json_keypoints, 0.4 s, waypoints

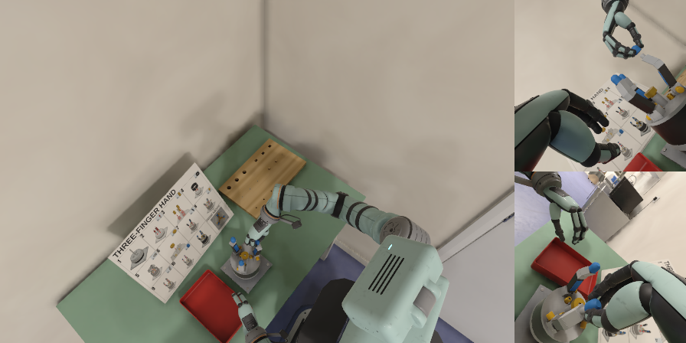R 423 -79 1021, 2 4 -100, 39 92 5, 8, tips 12 29 104, 20 50 106, 5 50 105. L 379 95 955, 62 -32 -72, -64 32 -70, 24, tips 13 -21 104, 18 -58 105, 4 -58 105. Base. Camera 196 250 2086, 30 -44 -85, -84 -54 -1
{"right": {"points": [420.9, -84.4, 1140.8, 417.3, -92.0, 1020.3, 428.3, -65.9, 1021.6], "thumb": [12.3, 28.9, 104.2], "index": [19.7, 49.8, 105.6], "middle": [4.7, 50.0, 104.6]}, "left": {"points": [304.2, 132.5, 1041.0, 364.7, 101.6, 939.6, 393.1, 87.5, 970.5], "thumb": [12.7, -20.8, 104.4], "index": [17.8, -57.7, 105.5], "middle": [3.5, -57.6, 105.1]}, "base": [0.0, 0.0, 0.000]}

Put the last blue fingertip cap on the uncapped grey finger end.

{"right": {"points": [423.8, -92.4, 1133.2, 418.6, -88.8, 1013.0, 426.5, -70.5, 1014.9], "thumb": [14.1, 40.2, 100.9], "index": [19.2, 43.4, 103.5], "middle": [5.3, 44.7, 103.1]}, "left": {"points": [304.2, 132.2, 1041.0, 364.7, 101.2, 939.7, 393.0, 87.3, 970.4], "thumb": [13.1, -20.7, 104.1], "index": [17.7, -57.5, 106.2], "middle": [3.5, -57.8, 105.2]}, "base": [0.1, 0.0, 0.000]}
